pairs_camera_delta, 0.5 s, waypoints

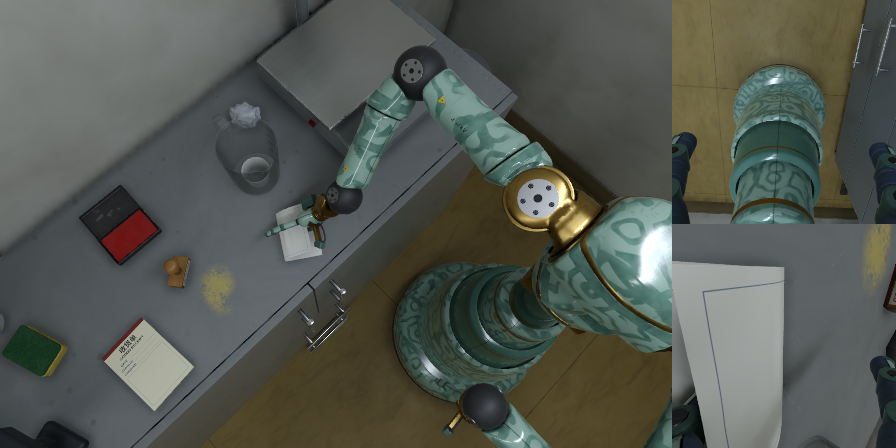R -98 19 1030, -66 41 63, -69 -1 -72, 62, tips 0 -24 99, 0 49 97. L 228 331 934, 0 30 95, -69 -69 22, 83, tips 0 50 96, 0 -49 97. Camera 1015, 0 -30 -95

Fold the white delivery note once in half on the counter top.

R: position x=-4 y=+0 z=+1 rotation rx=+1.2 ry=+4.4 rz=-0.2 grip=+21 thumb thumb_x=+0 thumb_y=-45 thumb_z=-17 index index_x=+0 index_y=+0 index_z=+0 | L: position x=+0 y=+0 z=+0 rotation rx=+0.0 ry=+0.0 rz=+0.0
